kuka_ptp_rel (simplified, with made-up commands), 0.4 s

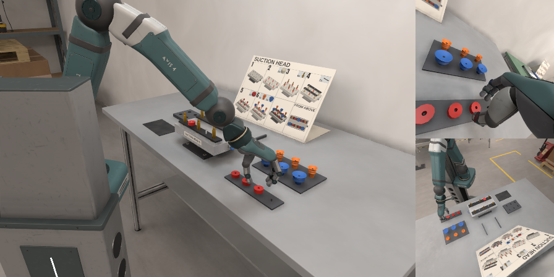R joints 91 14 124 5 0, 70 -497 48, 0 0 -100, -2 -100 0, 37, tips 15 21 124, 24 73 125, 6 73 126. Torso joints 529. Base. Camera -639 -385 511, 90 4 -43, 4 -100 -1

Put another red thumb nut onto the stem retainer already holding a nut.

PTP_REL {A1 -0.06, A2 0.66, A3 0.04, A4 -0.52, A5 -0.04}
GRIP(37.0)
